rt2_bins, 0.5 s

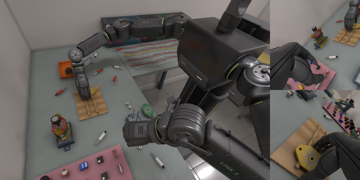R 591 -221 22, 1 0 -100, 0 100 0, 68, tips 13 -1 105, 18 80 106, 4 80 105, -11 80 102, -23 79 90. L 499 170 202, -11 -23 -97, -90 43 0, 15, tips 12 -20 105, 12 -59 106, 5 -37 62, -9 -33 55, -18 -33 50. Base. Camera 612 335 619, -34 -59 -73, -91 41 9

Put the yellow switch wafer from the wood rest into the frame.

0 128 128 128 128 128 128 107 128 141 128 128 119 128 128 121 128 127 119 128 128 121 130 128 128 128 128 128 128 208 128 128 128 128 128 128 128 128 128 128 128 128 128 128 128 128 128 128
